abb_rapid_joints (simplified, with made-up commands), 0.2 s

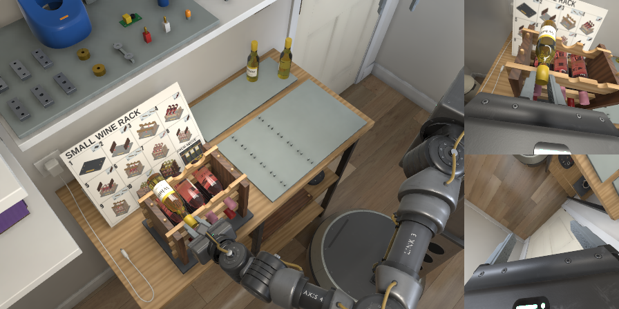R joints 142 54 -141 119 -71 21 -172, 431 -420 291, 0 0 -100, 68 74 0, 110. L joints 104 105 -117 101 -19 9 -103, 471 643 230, 85 -15 -50, -18 -98 0, 24. Torso joints 874. Base. Camera 135 903 1216, 34 -42 -84, -78 -62 0
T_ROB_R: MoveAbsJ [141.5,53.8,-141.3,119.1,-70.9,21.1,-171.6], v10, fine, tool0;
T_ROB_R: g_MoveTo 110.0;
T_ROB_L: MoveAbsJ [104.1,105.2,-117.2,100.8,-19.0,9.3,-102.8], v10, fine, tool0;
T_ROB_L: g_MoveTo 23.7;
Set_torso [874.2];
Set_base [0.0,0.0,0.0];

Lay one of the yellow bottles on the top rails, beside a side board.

T_ROB_R: MoveAbsJ [141.6,53.9,-141.3,119.3,-71.0,21.0,-171.5], v10, fine, tool0;
T_ROB_L: MoveAbsJ [104.0,105.7,-116.9,101.1,-19.2,9.5,-103.0], v10, fine, tool0;
T_ROB_L: g_MoveTo 0.0;
Set_base [0.0,0.1,0.0];
